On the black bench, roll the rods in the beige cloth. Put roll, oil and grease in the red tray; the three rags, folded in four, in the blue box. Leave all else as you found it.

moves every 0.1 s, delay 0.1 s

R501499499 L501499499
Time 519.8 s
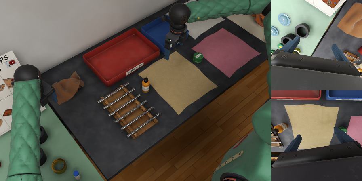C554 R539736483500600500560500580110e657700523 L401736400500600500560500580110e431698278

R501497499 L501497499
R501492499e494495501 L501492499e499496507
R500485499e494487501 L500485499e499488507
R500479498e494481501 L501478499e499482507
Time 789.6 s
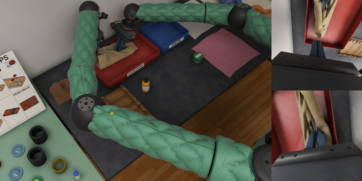C554 R470761510465590476434494575012e616701504 L445737489500600500563500422002e460680362

hold
hold
R502498500
hold
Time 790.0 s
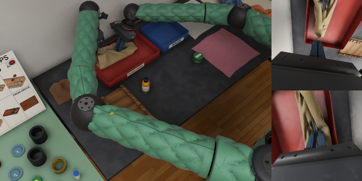C554 R470761510465590476435495575011e616701504 L445737489500600500563500422002e460680362

hold
hold
hold
hold
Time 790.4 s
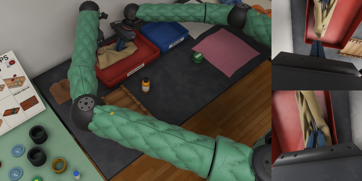C554 R470761510465590476435495575011e616701504 L445737489500600500563500422002e460680362

hold
hold
L501499499
L501500498
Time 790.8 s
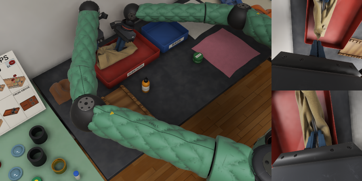C554 R470761510465590476435495575011e616701504 L445737489500600500563500422002e460680362

L500501496
L499503496
L499504496
R502498500500500501500 L500503495
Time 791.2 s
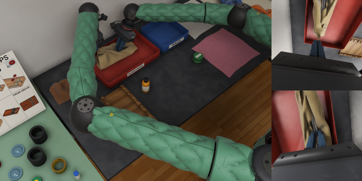C554 R470761510465591476434495575011e616701504 L445739488500600500563500422002e460681361

L500502495
L499502496
L499500497
hold
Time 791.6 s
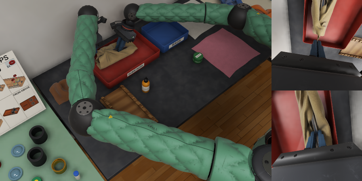C554 R470761510465590476434494575011e616701504 L444741486500600500563500422002e459682359

R501497499 L500497498
L500497498
L500497498
L500497498
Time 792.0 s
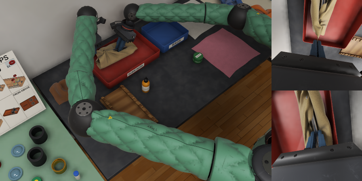C554 R470761510465590476434495575011e616701504 L443741485500600500563500422002e459682358

L500497498
L500497498
hold
L501497499
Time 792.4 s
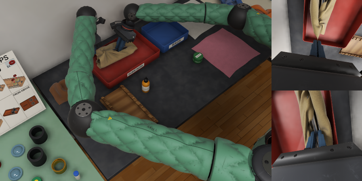C554 R470761510465590476434495575011e616701504 L442741485500600500563500422002e459682357

hold
hold
hold
hold
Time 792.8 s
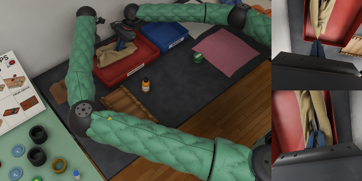C554 R470761510465590476434495575011e616701504 L442740484500600500563500422002e459682357

hold
hold
hold
hold
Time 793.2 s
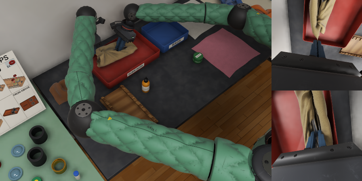C554 R470761510465590476434494575011e616701504 L442740484500600500563500422002e459682357

hold
hold
hold
hold
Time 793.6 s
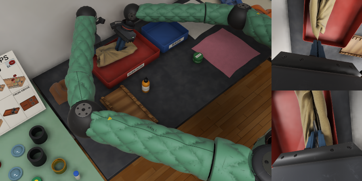C554 R470761510465590476434494575011e616701504 L442740484500600500563500422002e459682357

L501498499
hold
L501497499
L500497498
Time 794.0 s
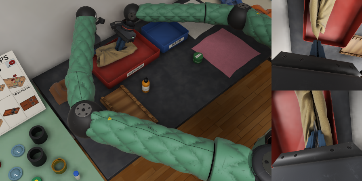C554 R470761510465590476434494575011e616701504 L442740484500600500563500422002e458682357

L500497498
L500497498
hold
L500496499
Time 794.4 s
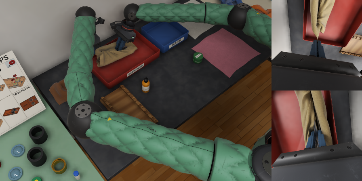C554 R470761510464590476434494575011e616701504 L442740484500600500563500422002e458682357

L500496498
L500496498
L500497498
L500496498
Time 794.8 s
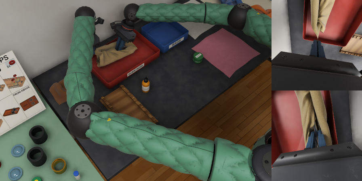C554 R470761510464590476434494575011e616701504 L441740483500600500563500422002e458681356

hold
L500496499
hold
hold
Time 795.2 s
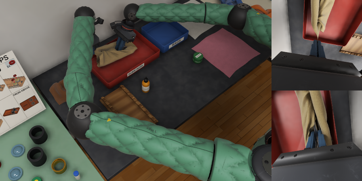C554 R470761510464590476434494575011e616701504 L441740483500600500563500422002e458681356

hold
hold
hold
L500497499
L500496498
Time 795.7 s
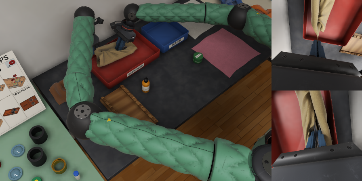C554 R470761510464590476434494575011e616701504 L441740483500600500563500422002e458681356

L500496498
L500496498
L499496498
hold
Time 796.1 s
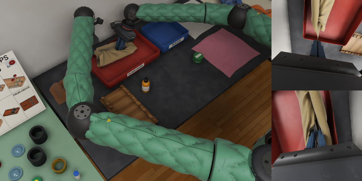C554 R470761510464590476434494575011e616701504 L440739483500600500563500422002e458681356

hold
L500495498
L499495498
L499495498
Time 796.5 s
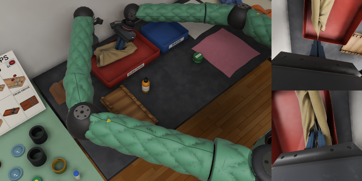C554 R470760510464590476434494575011e616701504 L440739482501600500563500422002e458681355

L499495498
hold
L499495498
hold
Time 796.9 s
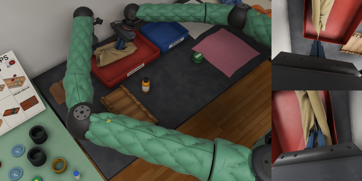C554 R470760510464590476435494575011e616701504 L440739482501600500563500422002e458681355

hold
hold
hold
hold
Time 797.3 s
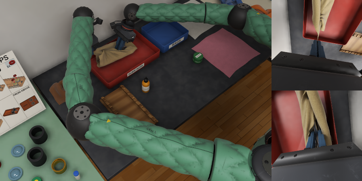C554 R470760510464590476435494575011e616701504 L440739482501600500563500422002e458681355

hold
hold
hold
hold
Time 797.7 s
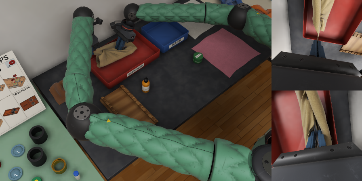C554 R470760510464590475435494575011e616701504 L440739482501600500563500422002e458681355

hold
hold
hold
hold
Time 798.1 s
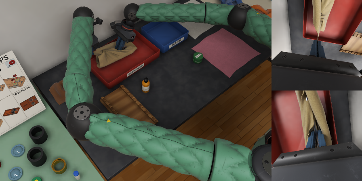C554 R470760510464590475435494575011e616701504 L440739482501600500563500422002e458681355

hold
hold
hold
hold
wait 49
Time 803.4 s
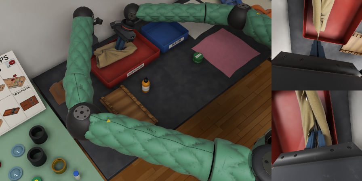C554 R470760510464590475435494575011e616701504 L440739482501600500563500422002e458681355

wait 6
L499495498
hold
L498495498
hold
hold
L499494497
L498494497
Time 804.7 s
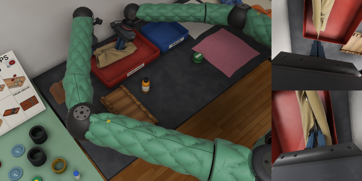C554 R470760510464590475435494575011e616701504 L440739482501600500563500422002e458681355

hold
L498494498
L498494497
hold
